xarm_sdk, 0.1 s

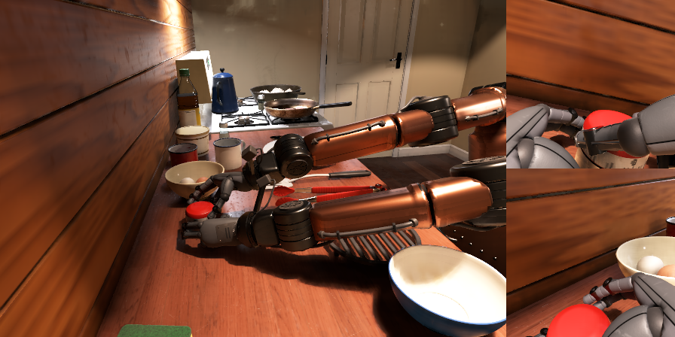R 805 4 55, 68 46 -58, 55 -83 -2, 60, tips 12 3 104, 20 75 106, 5 77 106, -8 36 47. L 804 16 21, 36 -83 -43, -93 -36 -8, 61, tips 14 -4 104, 21 -78 105, 6 -76 106, -9 -36 47. Camera 744 592 383, -8 -92 -39, -99 10 -4
right.set_servo_cartesian([804.9, 3.8, 55.4, -178.4, -54.7, 32.2])
right.set_gripper_position(637)
right.move_thumb(11.6, 2.7, 104.4)
right.move_index(20.3, 74.7, 105.8)
right.move_middle(5.3, 76.7, 105.5)
right.move_ring(-8.5, 35.5, 47.0)
left.set_servo_cartesian([803.9, 16.0, 20.6, -170.0, -64.1, -77.7])
left.set_gripper_position(640)
left.move_thumb(13.7, -3.7, 104.4)
left.move_index(20.5, -77.8, 105.3)
left.move_middle(5.6, -76.1, 105.7)
left.move_ring(-8.5, -35.9, 46.5)

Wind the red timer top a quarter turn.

right.set_servo_cartesian([802.8, 1.9, 58.8, -178.4, -54.7, 32.2])
right.set_gripper_position(850)
right.move_thumb(12.6, -12.3, 102.3)
right.move_index(20.3, 86.7, 104.8)
right.move_middle(5.3, 90.7, 104.5)
right.move_ring(-8.5, 34.5, 51.0)
left.set_servo_cartesian([804.0, 17.4, 23.0, -170.0, -64.1, -77.8])
left.set_gripper_position(850)
left.move_thumb(12.7, 13.3, 102.4)
left.move_index(19.5, -87.8, 105.3)
left.move_middle(5.6, -90.1, 105.7)
left.move_ring(-8.5, -34.9, 50.5)
